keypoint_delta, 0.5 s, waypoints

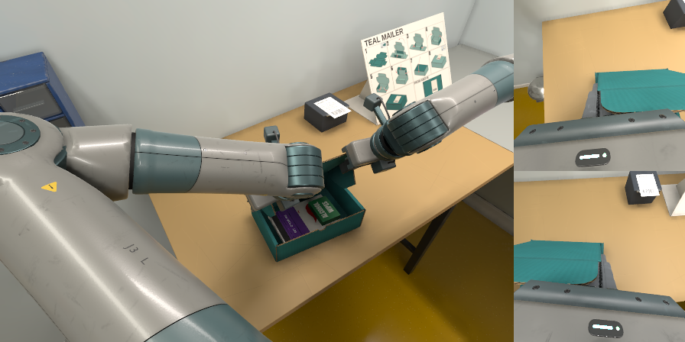R 190 534 534, -21 84 51, 95 6 30, 3. L -14 534 449, -22 83 51, 89 -5 46, 3. Base. Camera 692, -4 71 71, 100 6 0

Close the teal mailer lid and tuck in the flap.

R508522480487483520496484523 L509522481496483522488485517 B500500500
